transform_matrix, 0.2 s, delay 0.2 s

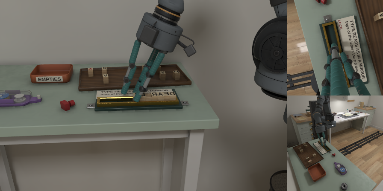R 465 -240 40, 37 -1 -93, 45 -88 19, 30. Camera 516 408 342, -11 -89 -43, -99 11 2
matrix: 0.814 0.446 0.372 0.465 0.482 -0.876 -0.007 -0.240 0.323 0.185 -0.928 0.040; gripper: 0.030

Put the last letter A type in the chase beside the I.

matrix: 0.814 0.446 0.373 0.465 0.483 -0.876 -0.007 -0.240 0.323 0.185 -0.928 0.040; gripper: 0.041
